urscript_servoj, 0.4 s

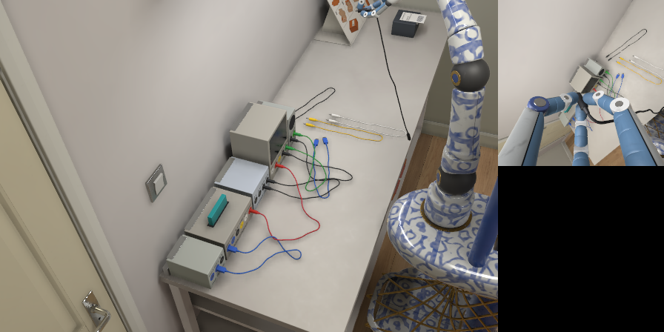R joints 67 5 22 50 29 91 143, 440 -224 1445, 71 1 -71, -71 -1 -71, 8, tips 0 -13 145, 10 6 145, -10 6 145. Torso joints 513. Base. Camera 68 1230 2287, 35 -61 -71, -90 -43 -8
servoj([1.1643, 0.0827, 0.3785, 0.8714, 0.5090, 1.5947, 2.5004])
rq_move(241)
set_thumb([0.000, -0.013, 0.145])
set_index([0.010, 0.006, 0.145])
set_middle([-0.010, 0.006, 0.145])
set_torso([0.513])
set_base([0.000, 0.000, 0.0000])

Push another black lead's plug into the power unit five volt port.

rq_move(246)
set_thumb([0.000, -0.010, 0.144])
set_index([-0.011, 0.001, 0.132])
set_middle([0.011, 0.001, 0.132])
set_base([0.000, 0.000, -0.0005])
